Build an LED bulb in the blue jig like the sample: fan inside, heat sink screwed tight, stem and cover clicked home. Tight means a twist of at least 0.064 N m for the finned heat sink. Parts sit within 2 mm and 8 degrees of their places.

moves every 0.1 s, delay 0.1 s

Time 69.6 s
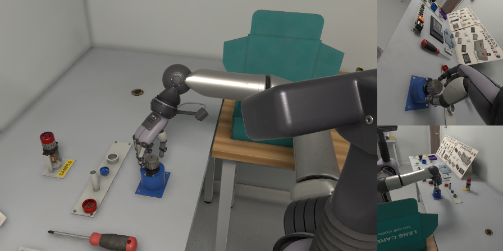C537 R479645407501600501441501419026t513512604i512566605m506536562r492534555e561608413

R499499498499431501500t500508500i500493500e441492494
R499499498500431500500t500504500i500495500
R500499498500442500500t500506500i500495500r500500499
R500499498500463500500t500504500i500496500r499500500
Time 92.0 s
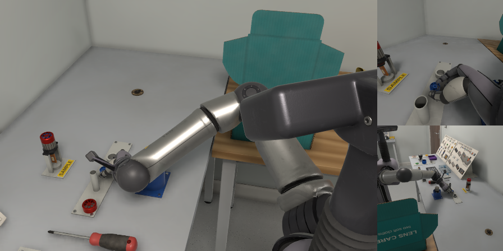C537 R447659414432569524533500594010t513523605i513555606m506537558r492534552e534604407

R500491499
Rm500501499r500501499
hold
hold
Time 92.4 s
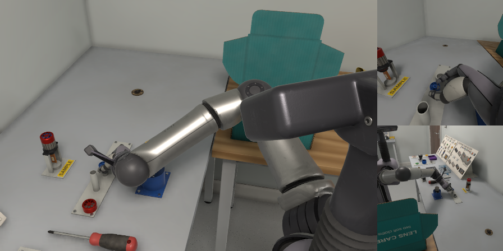C537 R447656414432569524533500594010t513523605i513555606m506537556r492534550e535603407

R501489499501495500500
R503479499501490500500
R510473499500484500500
R519474498500480500500
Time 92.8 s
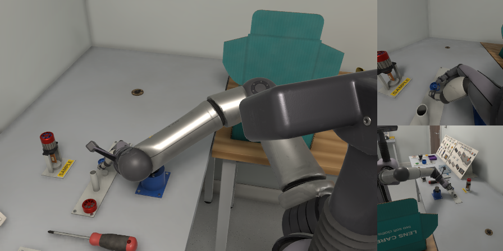C537 R448651414430569517524500597010t513523605i513555606m506537556r492535550e541602408

R528478496500477500500
R533482494500476500500
R535485493500475500500
R536486493500475500500
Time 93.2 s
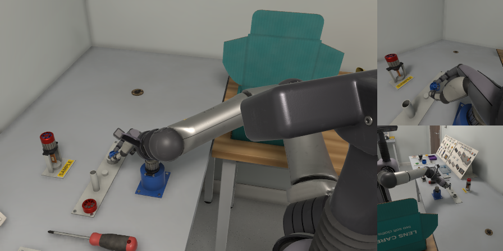C537 R459644412428570497496500600010t513523605i513555606m506537556r492535550e562608413

R535486493500475500500
R535486493501476500500
R534486493501476501500
R533488493500477501500
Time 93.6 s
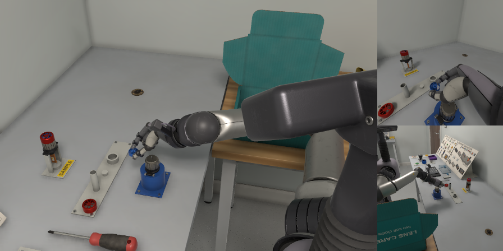C537 R471640409432569477468500595010t513523605i513555606m506537556r492535550e581626412

R526495495500480500500
R517503497500485500500
R508505498501491499500
R503504499
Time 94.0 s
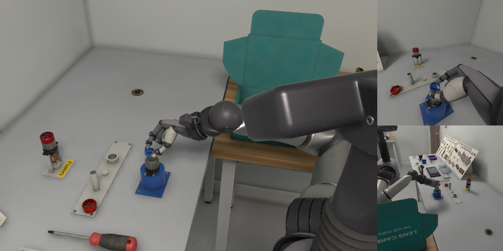C537 R479639408437569464450500587010t513523605i513555606m506537556r492535550e588638409

hold
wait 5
R499500499
hold
hold
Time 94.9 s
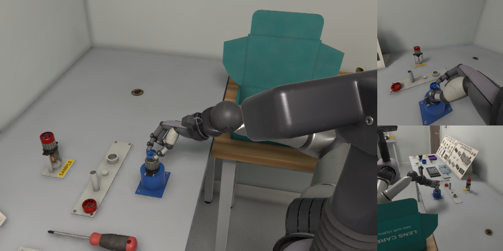C537 R479640408438570464449499586010t513523605i513555606m506537556r492535550e588639409

R498500500499500500500
R498501501
R499502500
R499503500
R500504499
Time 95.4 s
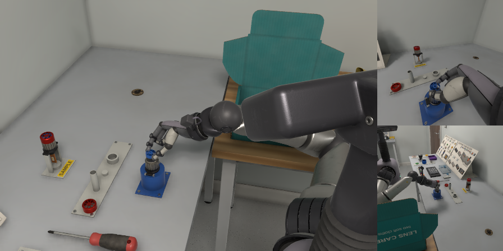C537 R479640408438569463449500586010t513523605i513555606m506537556r492535550e588639409

R499505499
R499505499
R499505499
hold
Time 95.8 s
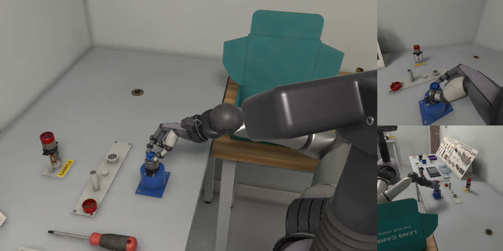C537 R479642408438569463449500586010t513523605i513555606m506537556r492535550e589639409

hold
hold
Rt499505499i500496499r500500499
Rt500502500i500498500r500500499
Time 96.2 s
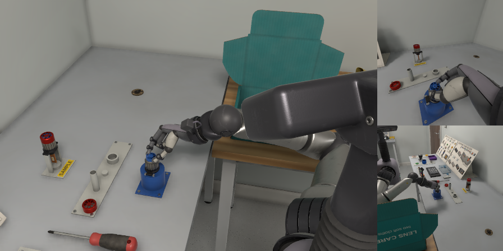C537 R479643408438569463449500586010t513523605i513555606m506537556r492535550e589640409

Rt500499500i500501500r500500501
Rt500498500i500502500r500500501
Rt500496500i500503500
Rt500496500i500504500
Rt500495500i500506500m500499503r500499502
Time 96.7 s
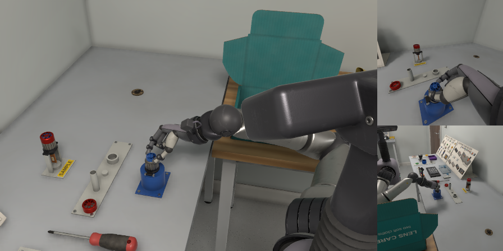C537 R479643408438569463449500586015t512520605i513557606m506537556r492535550e589640409

Rt500497500m500499504r500499503
Ri500502500m500500504r500499504
Rm500500503r500500503
Rm500500502
